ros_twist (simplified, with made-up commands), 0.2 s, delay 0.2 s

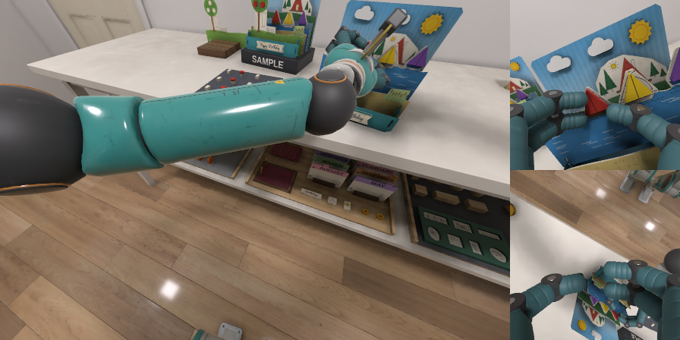R 436 -215 276, 0 0 -100, -48 88 0, 17, tips 0 -18 129, 12 16 131, -12 16 131. L 620 -58 108, 96 -27 0, -24 -87 -44, 18, tips 0 20 130, 12 -15 131, -12 -15 131. Base. Head 18 50. Camera 181 24 220, 61 20 -77, 31 -95 0

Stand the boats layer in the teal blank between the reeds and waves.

right_twist: {linear: {x: 0.000, y: 0.000, z: 0.000}, angular: {x: 0.00, y: 0.00, z: 0.00}}
right_gripper: {position: 0.017}
right_thumb: {thumb_x: 0.000, thumb_y: 0.000, thumb_z: 0.000}
right_index: {index_x: 0.000, index_y: 0.000, index_z: 0.000}
right_middle: {middle_x: 0.000, middle_y: 0.000, middle_z: 0.000}
left_twist: {linear: {x: -0.001, y: -0.001, z: -0.042}, angular: {x: 0.00, y: 0.00, z: 0.00}}
left_gripper: {position: 0.016}
left_thumb: {thumb_x: 0.000, thumb_y: 0.000, thumb_z: 0.000}
left_index: {index_x: 0.000, index_y: 0.000, index_z: 0.000}
left_middle: {middle_x: 0.000, middle_y: 0.000, middle_z: 0.000}
cmd_vel: {linear: {x: 0.000, y: 0.000}, angular: {z: 0.00}}
head: {pan: 0.00, tilt: 0.00}
